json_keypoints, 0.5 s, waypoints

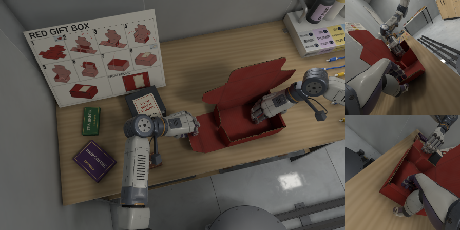R 508 -91 20, 1 -8 -100, -5 100 -8, 66, tips 15 6 125, 21 88 125, 4 87 125, -12 88 122, -27 90 109. L 504 213 56, 1 -33 -94, -4 94 -33, 11, tips 15 -31 124, 21 -57 126, 4 -57 126, -12 -57 122, -28 -59 109. Base. Camera 251 338 921, 36 -9 -93, -23 -97 0
{"right": {"points": [507.6, -81.5, 140.0, 510.6, -133.7, 23.7, 506.4, -47.8, 17.0], "thumb": [14.9, 6.3, 124.6], "index": [20.8, 87.7, 125.4], "middle": [4.3, 87.3, 125.1], "ring": [-12.4, 88.0, 121.8], "little": [-27.3, 90.0, 108.9]}, "left": {"points": [502.8, 252.6, 169.2, 503.6, 227.3, 50.9, 505.0, 198.0, 61.3], "thumb": [15.2, -30.7, 124.0], "index": [20.9, -56.9, 125.5], "middle": [3.8, -56.8, 125.5], "ring": [-12.3, -57.3, 121.6], "little": [-28.1, -59.4, 109.1]}, "base": [0.0, 0.0, 0.000]}

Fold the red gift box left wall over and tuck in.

{"right": {"points": [508.3, -79.5, 128.3, 510.3, -137.4, 13.8, 506.2, -47.0, 4.2], "thumb": [15.0, 6.4, 124.6], "index": [21.8, 90.7, 125.4], "middle": [2.3, 94.3, 127.1], "ring": [-12.3, 88.5, 121.9], "little": [-27.3, 90.1, 109.1]}, "left": {"points": [505.6, 240.8, 181.6, 505.7, 216.6, 63.6, 506.7, 197.4, 69.3], "thumb": [15.3, -37.5, 124.6], "index": [20.9, -50.2, 125.6], "middle": [3.8, -50.1, 125.5], "ring": [-12.3, -49.1, 121.7], "little": [-27.7, -51.2, 109.2]}}
